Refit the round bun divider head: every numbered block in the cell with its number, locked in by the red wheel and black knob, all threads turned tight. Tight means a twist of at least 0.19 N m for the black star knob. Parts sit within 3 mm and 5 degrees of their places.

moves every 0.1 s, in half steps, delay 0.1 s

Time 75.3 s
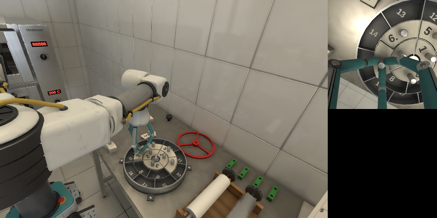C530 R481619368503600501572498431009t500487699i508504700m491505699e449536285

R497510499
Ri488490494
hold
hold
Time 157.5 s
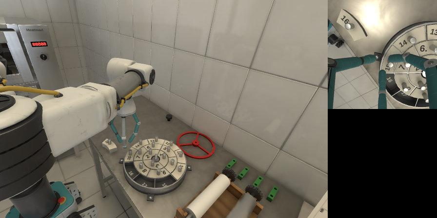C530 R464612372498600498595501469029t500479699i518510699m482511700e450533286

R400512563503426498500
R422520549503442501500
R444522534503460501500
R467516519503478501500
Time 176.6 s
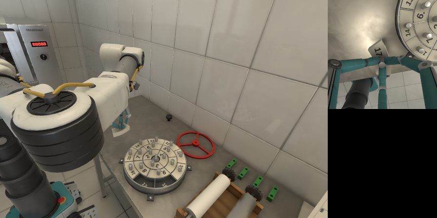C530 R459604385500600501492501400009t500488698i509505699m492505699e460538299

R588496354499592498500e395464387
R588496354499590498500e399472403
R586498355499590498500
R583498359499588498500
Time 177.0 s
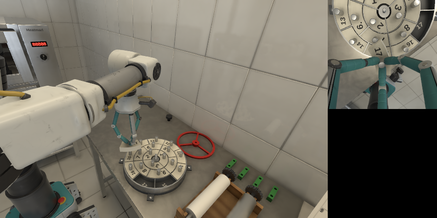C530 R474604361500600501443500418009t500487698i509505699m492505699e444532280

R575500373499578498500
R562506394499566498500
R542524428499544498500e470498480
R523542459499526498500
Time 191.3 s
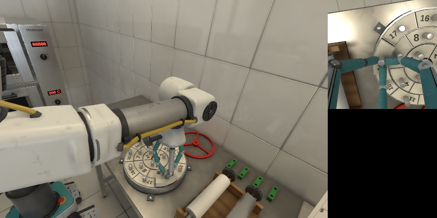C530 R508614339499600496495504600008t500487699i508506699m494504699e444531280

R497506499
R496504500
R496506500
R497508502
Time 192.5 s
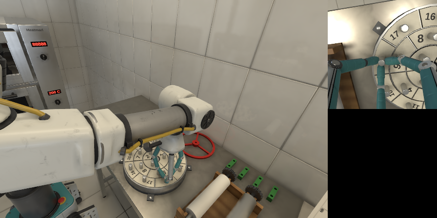C530 R508620338499600496496504600009t500487699i509506699m492501699e445532281

hold
hold
Rt500509497i495493497m504497498
R498496501t500501500i499499500m501499500e499508498
R498482501t500499500i501500500m499500500
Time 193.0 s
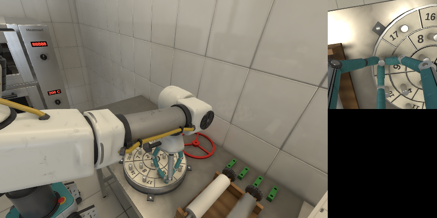C530 R508620339499600496496504600009t500487699i509506699m492501699e445532281

R498466501t500498500i501500500m498500500
R502450508502496499500t500498500i502500500m498501500
R509446520502488499500t500498500i502501500m498501500
R526460545502472499500t500493500i507504500m492507500
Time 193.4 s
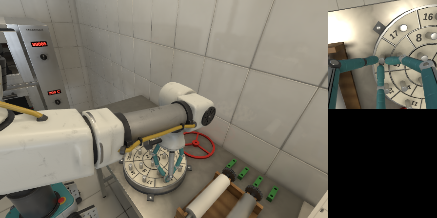C530 R508617339499600496495504600013t500484700i510507699m490502699e445532280

R546476573500454500500t500488500i511506500m488510500
R565490603502436499500t500485500i514508501m485511501
R580496625502424499500t500491500m489508501
R587498637502416499500i506503500
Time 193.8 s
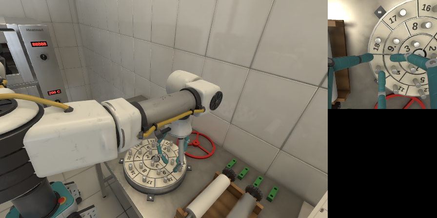C530 R515612349500600497474503596041t500471700i522513699m478512699e452534288

R590498642503412501500
R591504644503412501500
R590514642503412498500e567528660
R585536634503416498500e556524664
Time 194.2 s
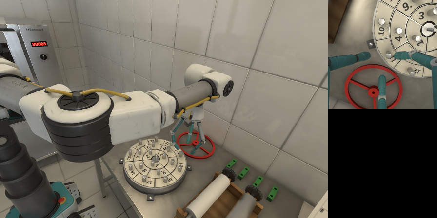C530 R530612371499600498432501574052t500467700i528516700m472516700e466541310

R577556620503424498500
R559558593501440497500
R539548565501458497500
R520528535501476497500
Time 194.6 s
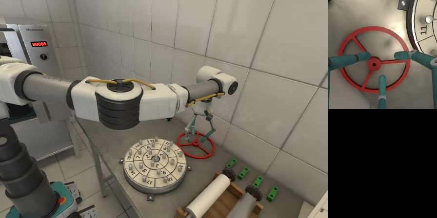C530 R543620392499600500408499538052t500467700i528516700m472516700e474545335

hold
hold
hold
hold
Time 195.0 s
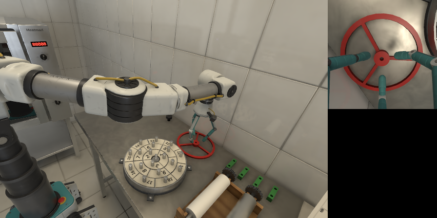C530 R546624396499600500404499528052t500467700i528516700m472516700e474546342

hold
R497506499t500505500i496497500m505497500
R497516499
R497528499t500505500i496497500m505497500
R497532499t500505500i496498500m505497500
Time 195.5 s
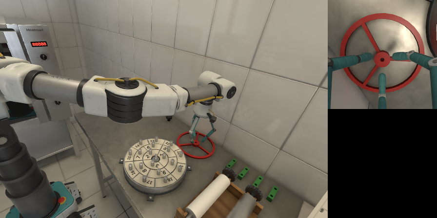C530 R546626396500600500404500528043t500472700i524514699m476513700e474547342

R497528499t500505500i496498500m505497500
R496518500t500505500i496498500m505497500
R496508500t500505500i496498500m501500500
Rt500505500i499500500
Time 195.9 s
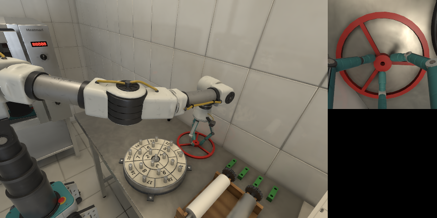C530 R547630396500600500404500528032t500478700i520512700m481511700e474549343

Rt500505498i494497498m508496497
Rt500508497i489494496m514491495
Rt500508497i487493496m515490495
hold
hold
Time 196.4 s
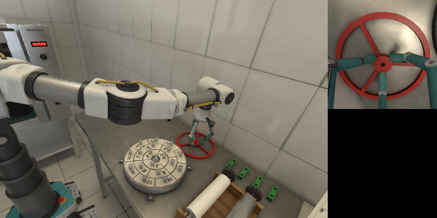C530 R547631396500600500404500528029t500480699i519510699m481511699e474549343

R496480500
R496460500i488495497
R496424500
R492398498
R480392488t500509497i487495496m515491495
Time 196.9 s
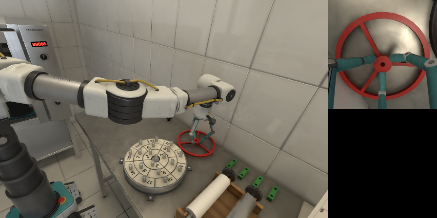C530 R547626396500600500404500528029t500480699i519511699m481511699e474547342

R463408475t500511497i485494495m517490494
R435438454t500512496i484492494m519489493
R410466438i483491494m520489493
R391484426i483492494m519489493
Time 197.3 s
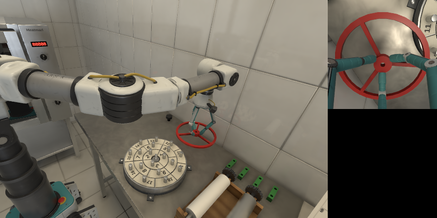C530 R542612393500600500404500528029t500481699i518511699m481511699e474542334

R381494420
R378496418
R376496419
R376496419
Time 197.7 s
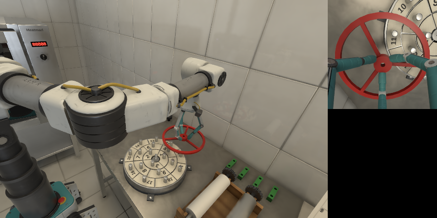C530 R525610381501600500404501528029t500481698i518511699m481511699e467541312

R380498421
R392500428
R409502441
R438510459
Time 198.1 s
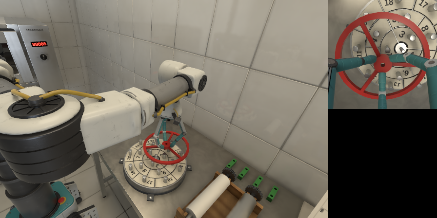C530 R506610368501600500404501528029t500481698i518511699m481511699e456536293

R462516478
R483514491
hold
hold
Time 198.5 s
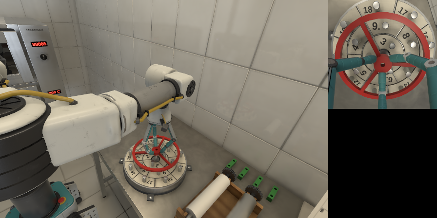C530 R498613363500600500404500528029t500481698i518511699m481511699e451534287

hold
hold
R497498499501498502500
R497500499502494503500
R497502499503492505500
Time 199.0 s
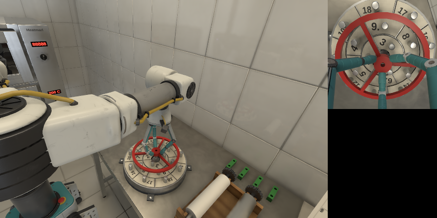C530 R498613363500600500404499528029t500481698i518511699m481511699e451534287

R497506499
R497508499
R497510499i482493494m520490493
R497510499
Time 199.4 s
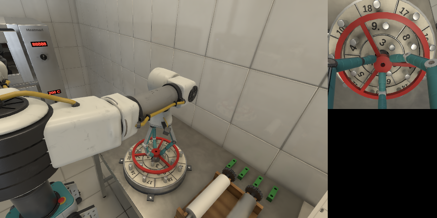C530 R498615363497600501403497525029t500481698i518511699m481511699e451534287

R496512500
R496512500
R496512500
R497512499
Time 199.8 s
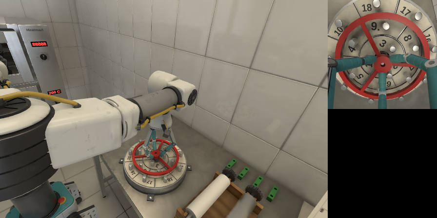C530 R498617363497600502403497525029t500481698i518511699m481511699e451534287

R497512499
R497512499
R497510499
R497510502t499510497
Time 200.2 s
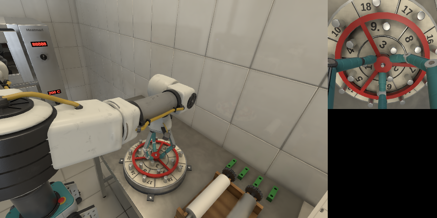C530 R498620362497600502403497525029t500481698i518511699m481511699e452534287

R497508502
hold
R497500499
hold
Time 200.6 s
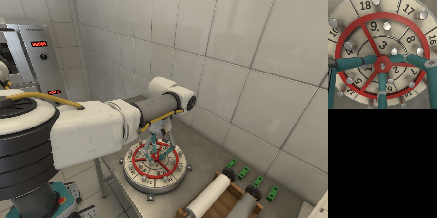C530 R498622363497600502403497525029t500481698i518511699m481511699e452534288

hold
Rt500506499i490496497m511494497
R497494499t500501500i499500500m501499500
R497480499t500499500i501500500m499500500
R497464502t500498500i501501500m499501500
R500446512t500498500i501501500m499501500
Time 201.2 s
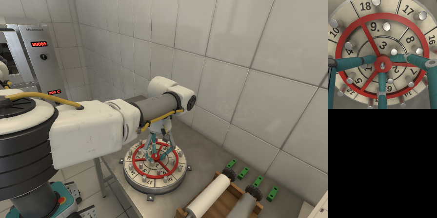C530 R498621362497600501403497525032t500479699i519512699m479512700e452534288

R500438525t500496500i503502500m497502500
R507452558499498498500t500490500i509504500m492504499
R514472591499496498500t500490500i508504500
R522488628t500493501m495503500
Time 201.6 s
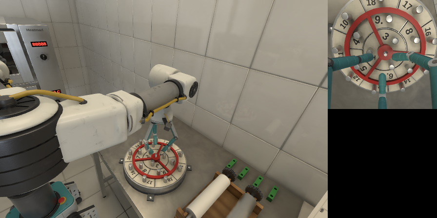C530 R499612368498600502403497524046t500471699i525515699m474515699e453535289

R526494651499496498500i502501500e577534620
R529496665499494498500
R529494670
R529494670498494497500
